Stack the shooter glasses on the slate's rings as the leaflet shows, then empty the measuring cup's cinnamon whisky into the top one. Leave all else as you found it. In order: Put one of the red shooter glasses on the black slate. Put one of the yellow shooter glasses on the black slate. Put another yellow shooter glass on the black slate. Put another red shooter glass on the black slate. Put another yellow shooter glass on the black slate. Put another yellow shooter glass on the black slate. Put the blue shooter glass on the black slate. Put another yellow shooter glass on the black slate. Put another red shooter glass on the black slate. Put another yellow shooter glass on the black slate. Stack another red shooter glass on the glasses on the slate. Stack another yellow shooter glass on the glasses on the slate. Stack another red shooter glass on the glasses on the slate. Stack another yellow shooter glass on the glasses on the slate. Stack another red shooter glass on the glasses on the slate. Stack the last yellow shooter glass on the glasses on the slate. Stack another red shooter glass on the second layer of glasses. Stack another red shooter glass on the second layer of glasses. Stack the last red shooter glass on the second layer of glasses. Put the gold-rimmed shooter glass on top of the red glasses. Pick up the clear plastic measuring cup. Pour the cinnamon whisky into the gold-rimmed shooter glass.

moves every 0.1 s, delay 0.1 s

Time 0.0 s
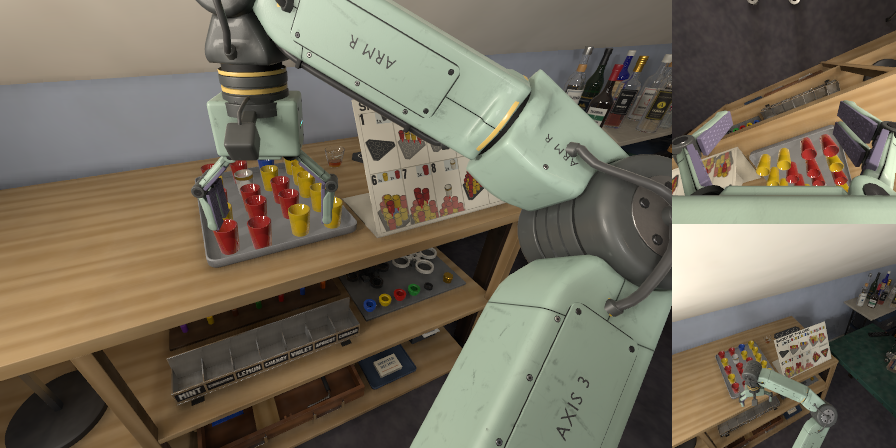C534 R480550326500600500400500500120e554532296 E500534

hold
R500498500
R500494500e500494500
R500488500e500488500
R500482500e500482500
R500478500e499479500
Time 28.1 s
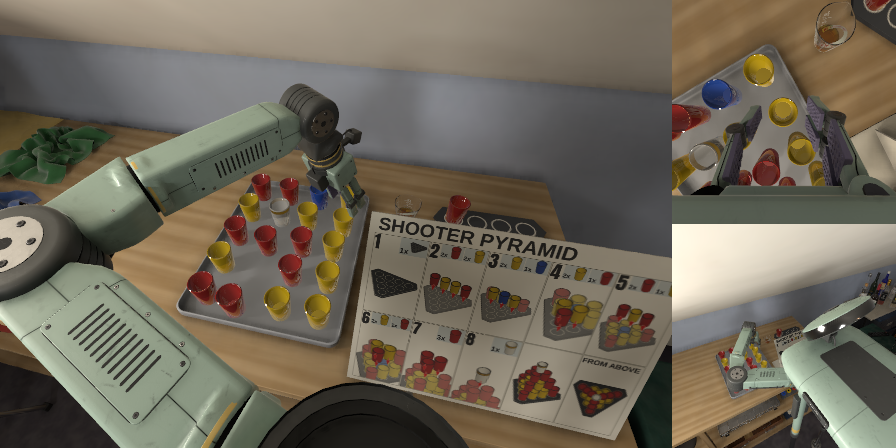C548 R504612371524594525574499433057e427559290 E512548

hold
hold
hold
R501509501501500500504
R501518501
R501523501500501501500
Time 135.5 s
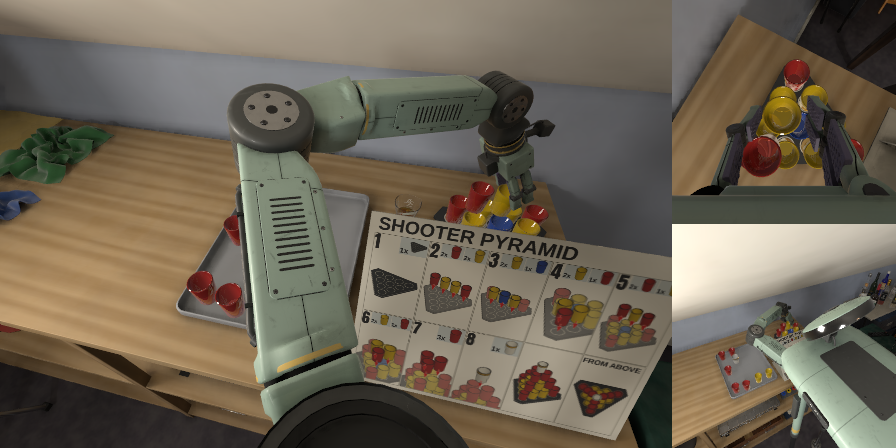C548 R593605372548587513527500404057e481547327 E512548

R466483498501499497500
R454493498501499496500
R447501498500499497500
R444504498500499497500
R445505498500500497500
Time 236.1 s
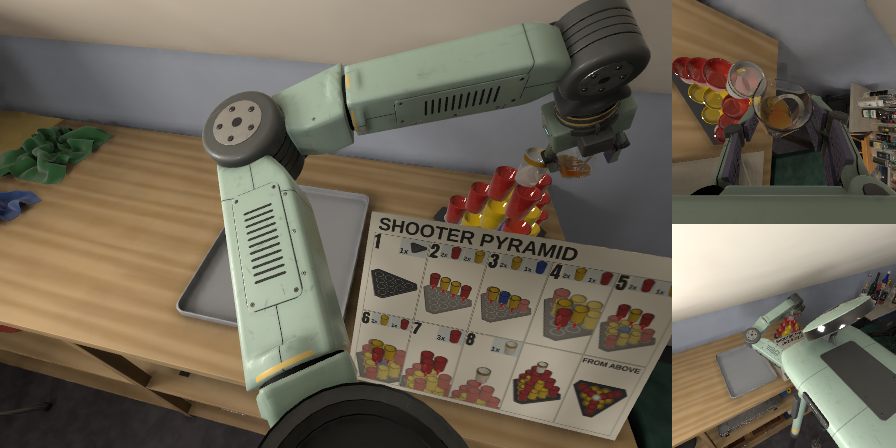C548 R597569351556575535582444487060e476549327 E512548

R503498506490489495500
R502498506490489494500
R502499505491490494500
R501499504492492494500
R501499504493493495500
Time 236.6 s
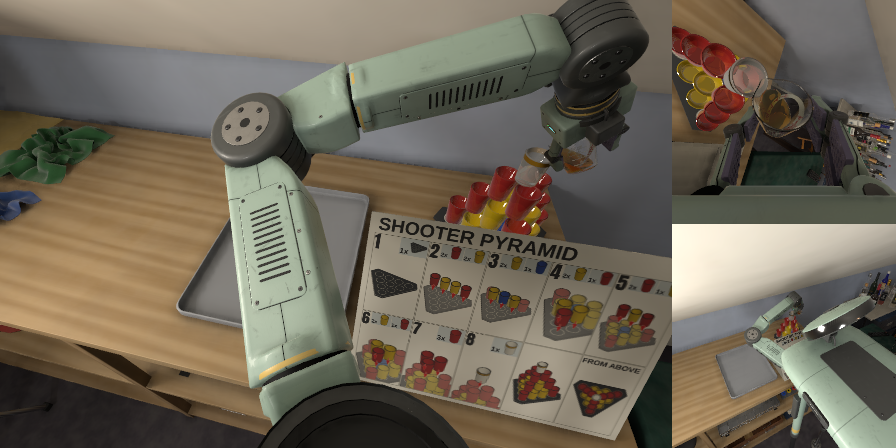C548 R599569354556576533577437513060e478550328 E512548

R501499503494494495500
R501499503494495495500
R500499503495496496500
R500499502495496496500
R500499502495496496500
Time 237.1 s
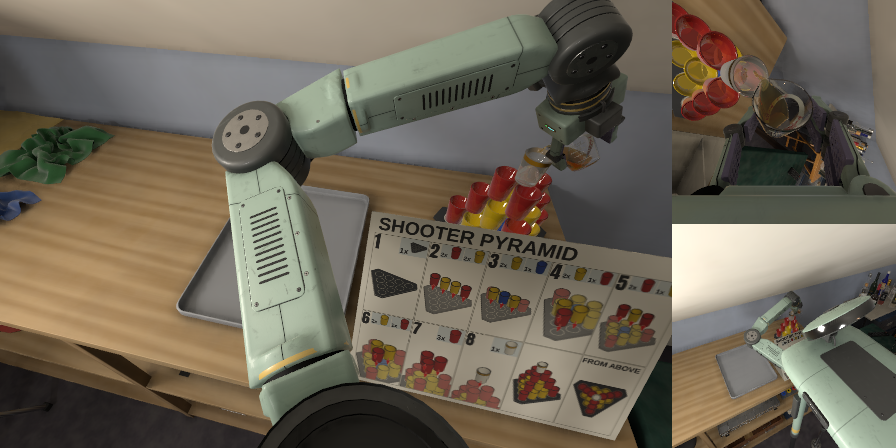C548 R599568356560574530568433529060e478553328 E512548

R500500502495496496500
R500500502495496496500
R500499502495496495500
R500499502496496495500
R500499502496497496500
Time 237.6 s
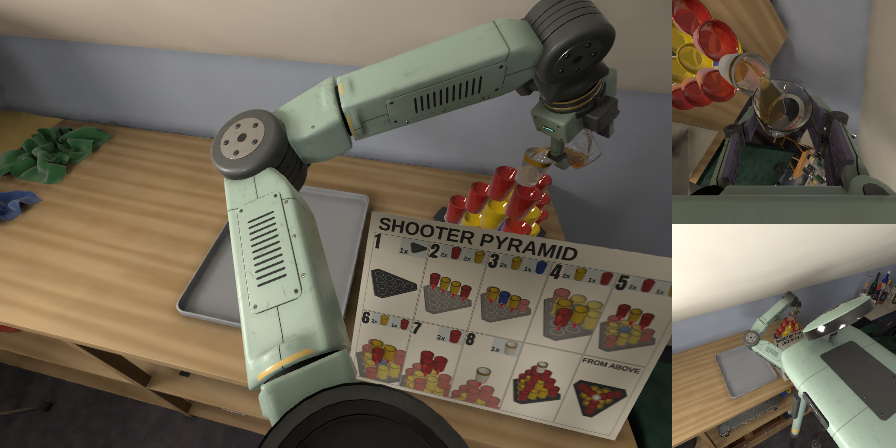C548 R599568357563572528561431539060e476555328 E512548

R500499502496497496500
R499499502495497495500e498510501
R499499502495497495500
R499499502496497495500
R499499502496497495500
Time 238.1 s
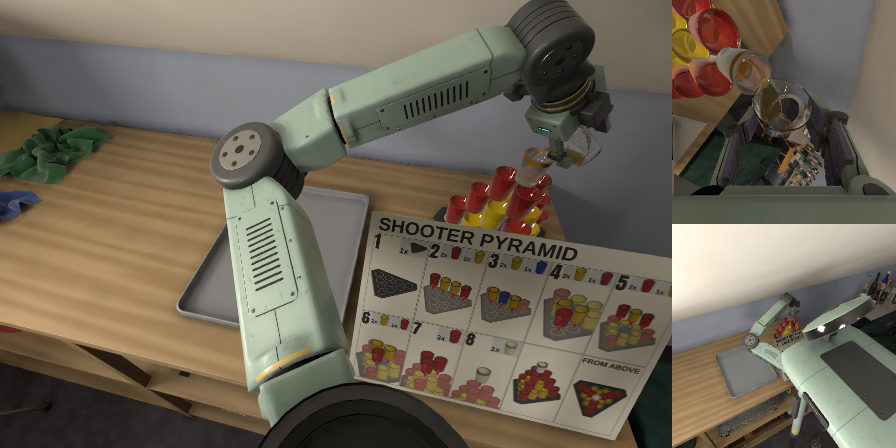C548 R599567358568569526552430548060e475560329 E512548

R499499502496497495500
R499499502495497495500
R499498501496498495500
R499498502496498495500
R498498502495497494500
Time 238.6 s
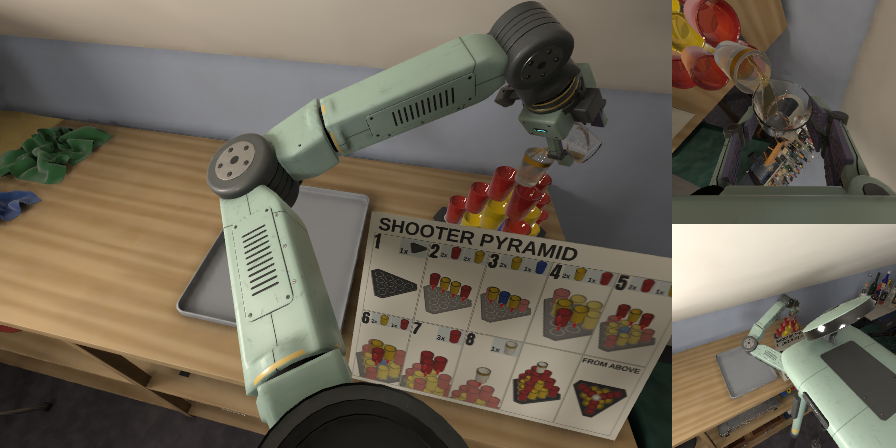C548 R598567359573564525543429557060e473564328 E512548

R498498503494497493500
R498498503494497492500
R498498503493496490500
R497498503492496489500
R496498504491496489500
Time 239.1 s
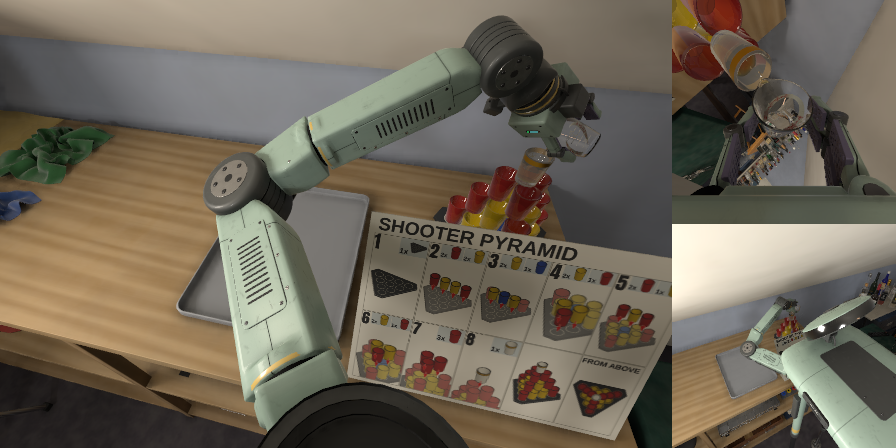C548 R597566360580555523528431567060e470570328 E512548

R496498504492497489500
R498498502495498492500
hold
hold
hold
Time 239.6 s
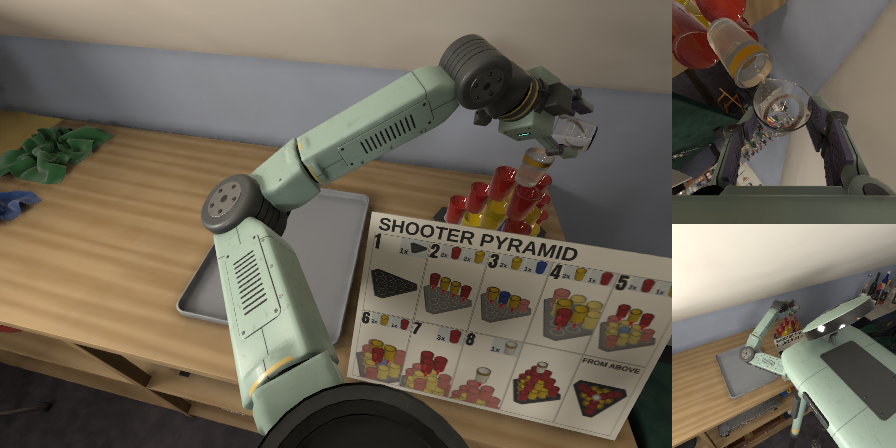C548 R596565361586546521517435574060e467579326 E512548

hold
hold
hold
R501501499503501504500
R502502498506502508500
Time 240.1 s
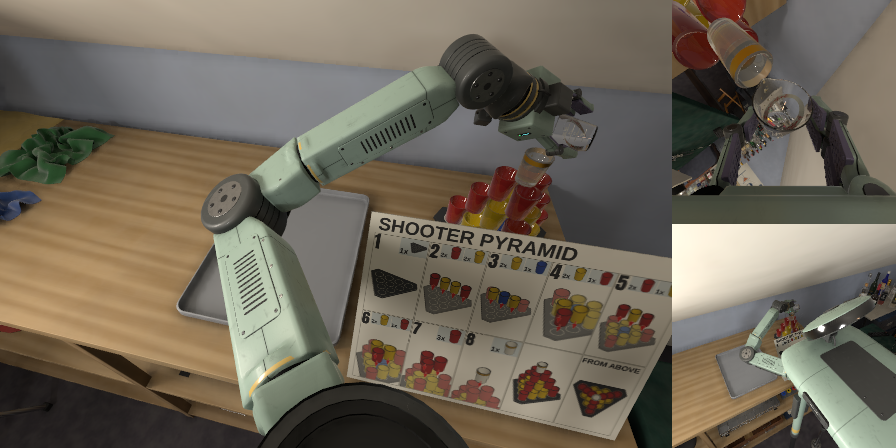C548 R596565361586547521517435574060e467578326 E512548

R504502496508504511500
R504503496509505513500
R504504496510505515500
R504504495511505515500
R504503494512507515500
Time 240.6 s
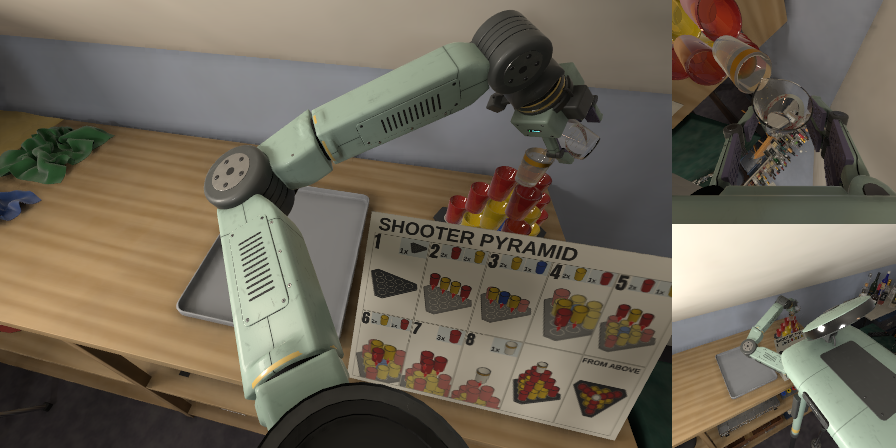C548 R598567360575562524538430561060e471568328 E512548

R503503495512507514500
R502503495512508513500
R501503495513509512500
R500502495513510511500
R500502494512510511500
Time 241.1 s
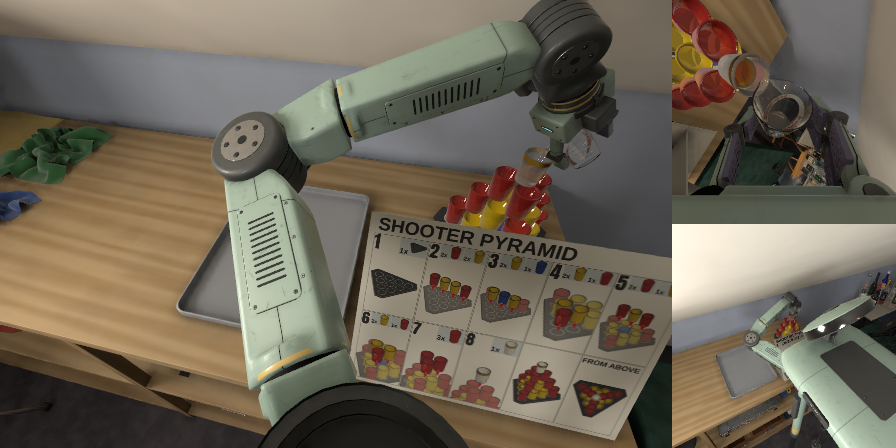C548 R599568357563572529562431537060e476556328 E512548

R499502494512511511500
R499501494513511510500
R498501494513512508500
R498501493512513507500
R497502493512513507500
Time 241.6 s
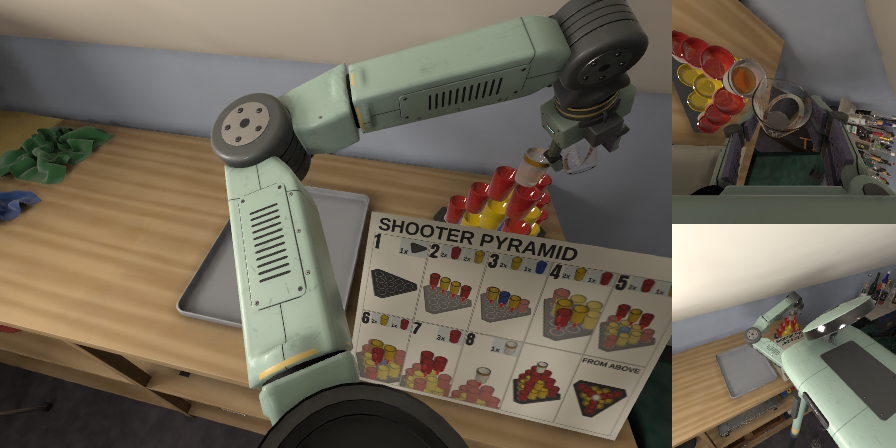C548 R599569354557575534577437510060e478550328 E512548

R496502493512513506500
R496502493513514505500
R495502493513514505500
R494503493512514504500
R494503493512515503500
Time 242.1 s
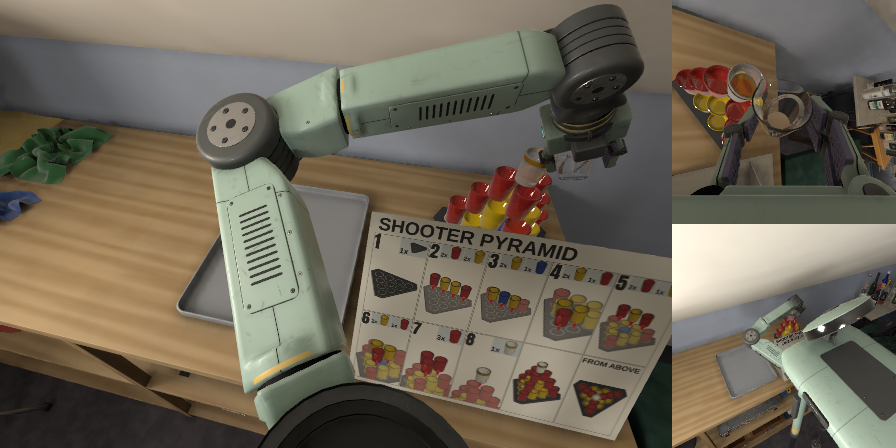C548 R596570350557573537582449473060e475549326 E512548

R493503494512515502500
R492503494512515502500
R491503493512515501500
R490503493512516500500
R489503494512516499500
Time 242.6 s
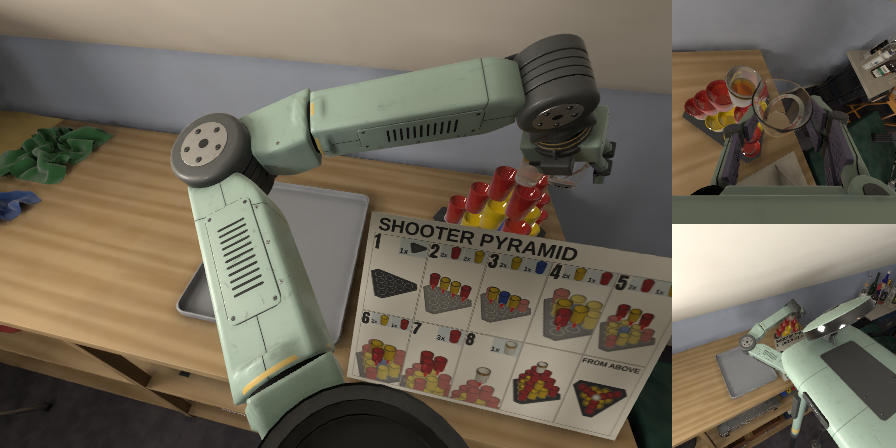C548 R592572346565567536571462441060e466554324 E512548

R489504494511515499500
R488504494511515498500
R487504495511516498500
R484503500510517497500
R479500505509517497500
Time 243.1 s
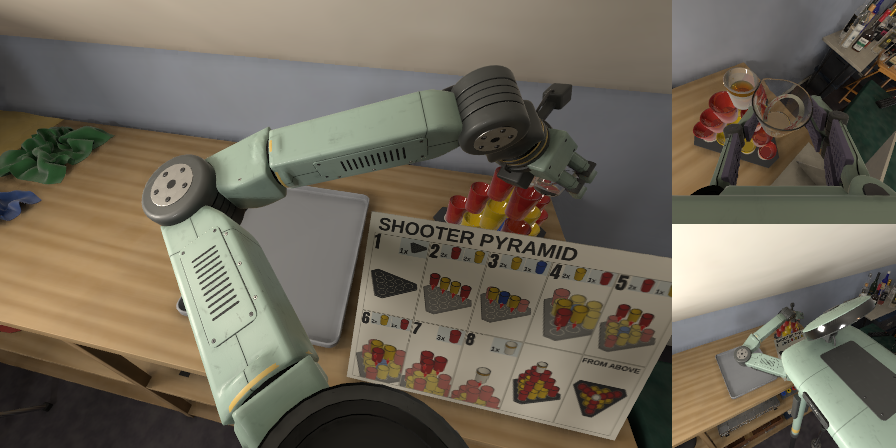C548 R586573343576558528550475417060e455566320 E512548

R469494514505517498500e481532486
R458489520502518499500e485532487
R454497524500518500500e492532490
R455510527500518500500
R461524528500518501500
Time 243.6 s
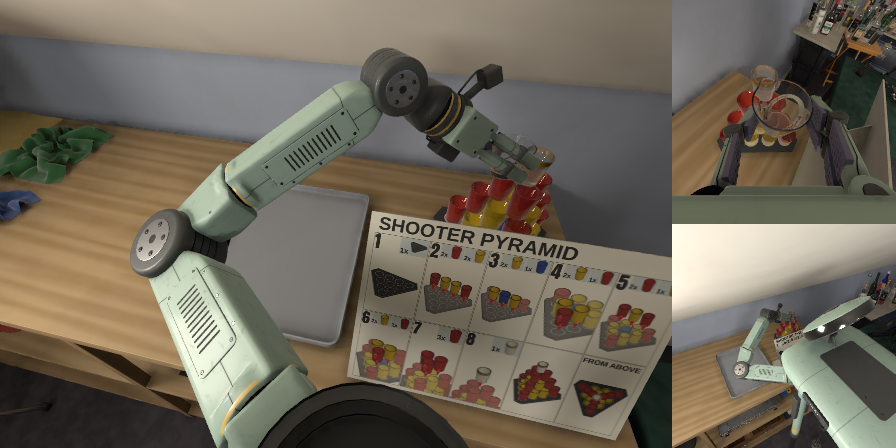C548 R567572352584554507521480404060e446583313 E512548

R466534529499517501500
R473541528499515501500
R477545527500514501500
R481547525500513501500
R483549525500513501500
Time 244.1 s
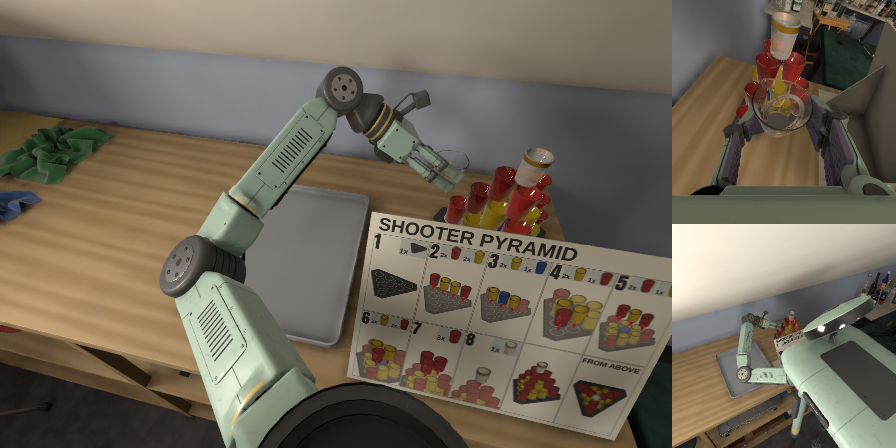C548 R551591367583553482493479402060e450596312 E512548

R485550524500512502500
R487551523500511502500
R489552521500511501500
R491550519500510501500
R493545515501509502500
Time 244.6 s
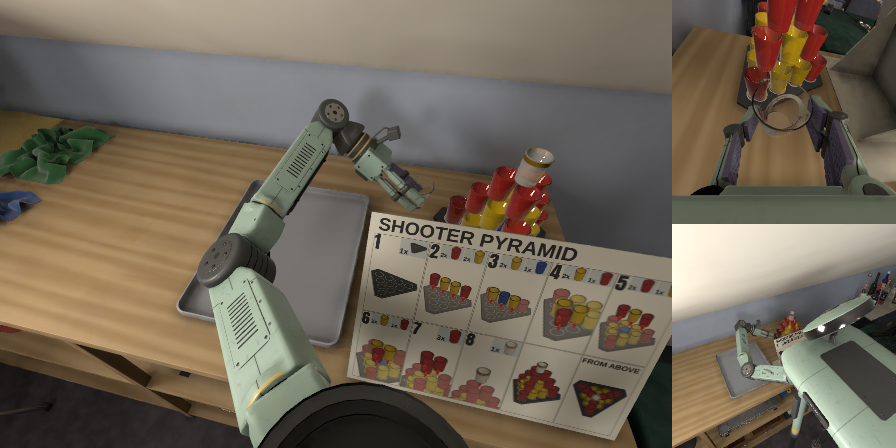C548 R543617379577553465472479406060e460602318 E512548

R495537511501507502500
R497529507501505501500
R499521504500504501500
R500511501
hold
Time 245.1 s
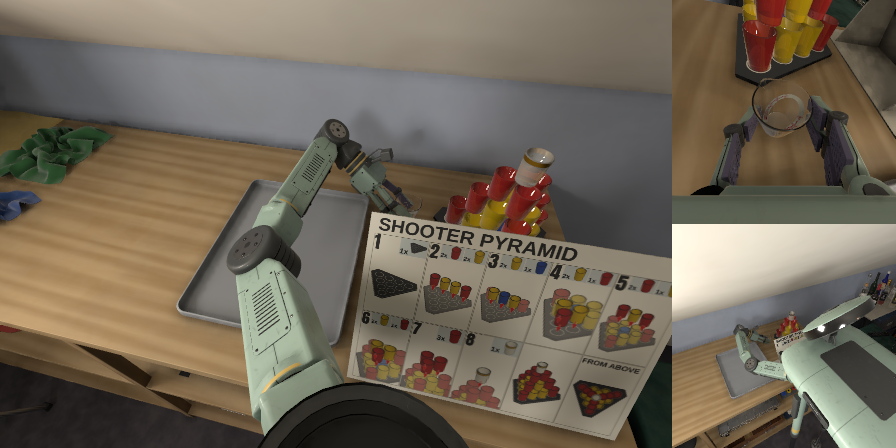C548 R541632383573554458463479410060e470603322 E512548

hold
R500501500500500500528
hold
hold
hold
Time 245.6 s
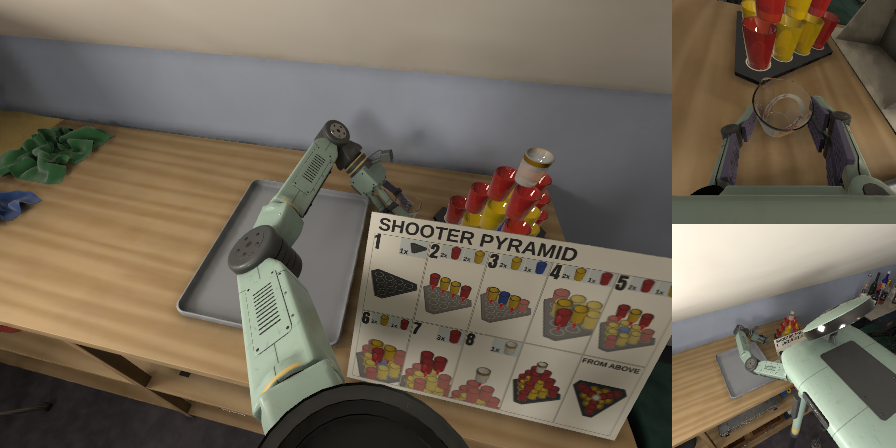C548 R541633383572554457462479410068e471603322 E512548

hold
hold
hold
hold
R497496502
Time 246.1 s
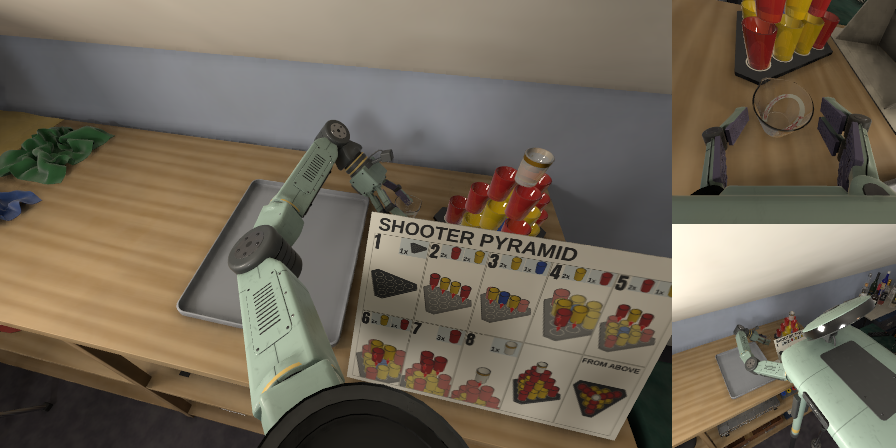C548 R541633383572554457462479410088e471603323 E512548

R493488505
R487479507
R483472507
R481465499
R483461485
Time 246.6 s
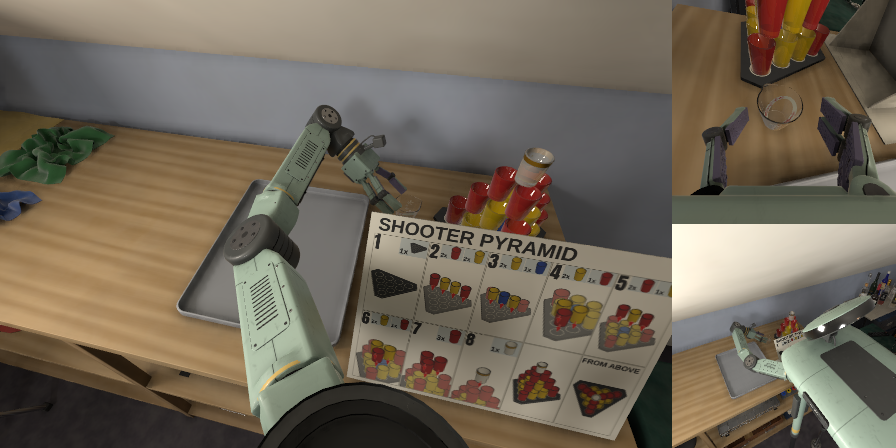C548 R537625385572554457462479410088e470598324 E512548

R486461475
R490465472
R493471474
R495478480
R496486487
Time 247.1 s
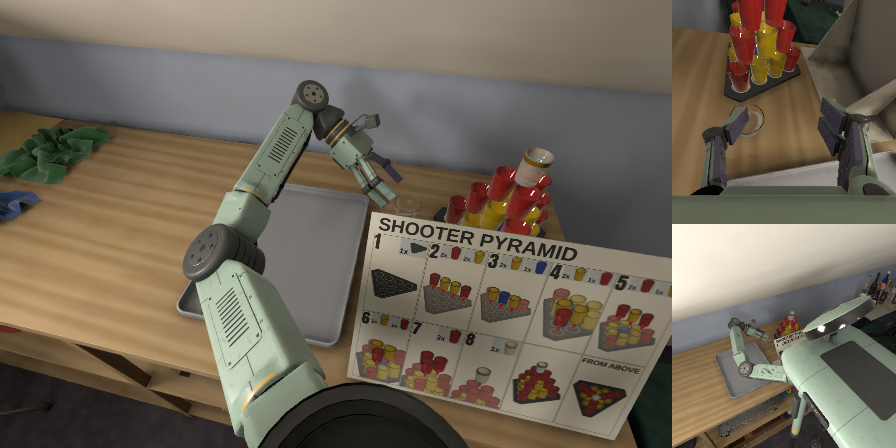C548 R530607374572555458463480409088e457596318 E512548

R498494493
R500499498
hold
hold
hold
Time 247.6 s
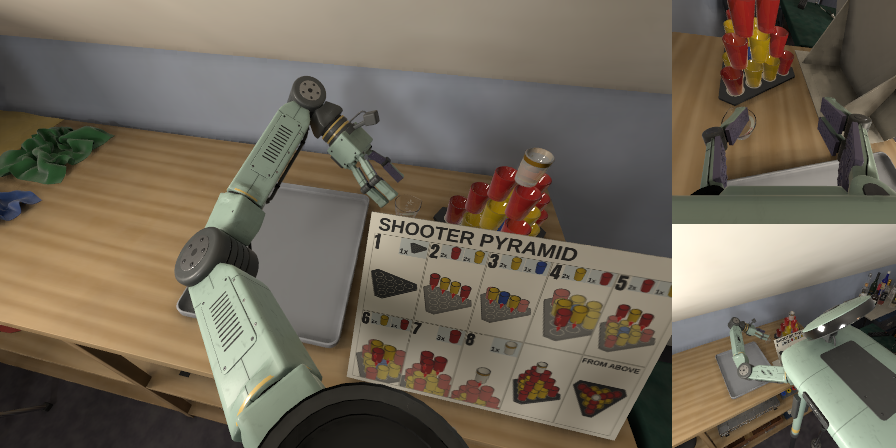C548 R529603371572554457462479410088e454596316 E512548

hold
hold
hold
hold
hold
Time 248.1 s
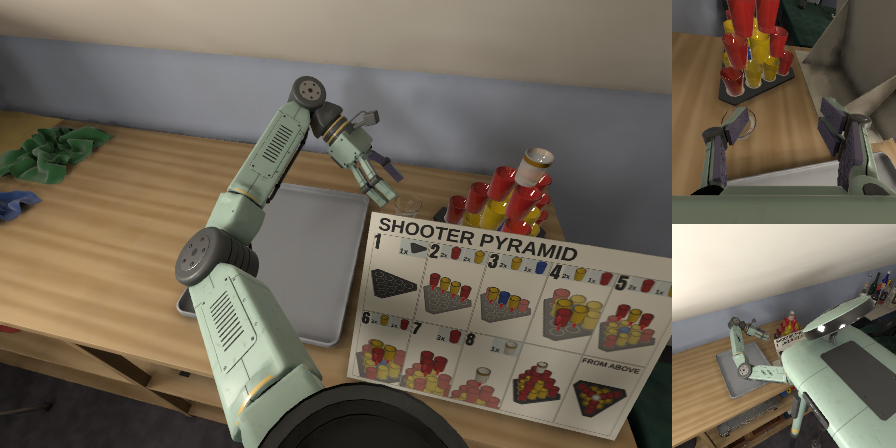C548 R529603371572554457462479410088e454596316 E512548

hold
hold
hold
hold
hold
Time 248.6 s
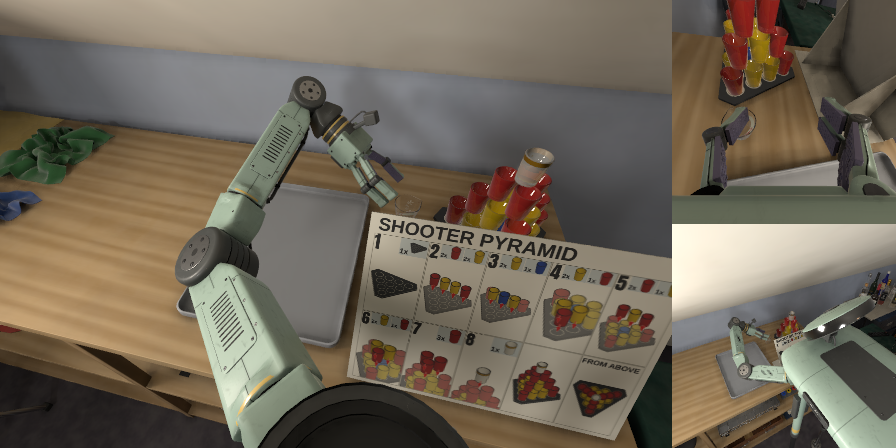C548 R529603371572554457462479410088e454596316 E512548

hold
hold
hold
hold
hold
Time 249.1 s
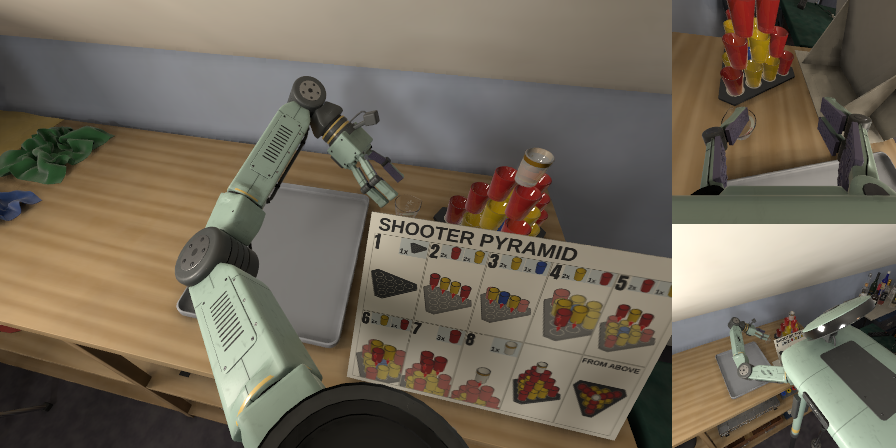C548 R529603371572554457462479410088e454596316 E512548

done
